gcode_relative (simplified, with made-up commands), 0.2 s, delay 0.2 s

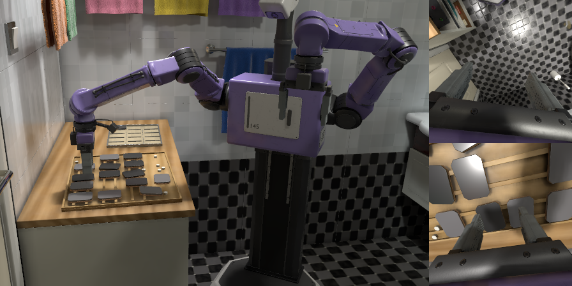R 508 -495 70, -1 -1 -100, 82 58 -1, 62. L 486 173 318, 0 0 -100, 0 100 0, 94. Base. Camera 1521 363 597, -87 -36 -33, -39 92 3

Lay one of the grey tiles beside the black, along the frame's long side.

T1 G91 G1 X29.5 Y15.0 Z-5.3
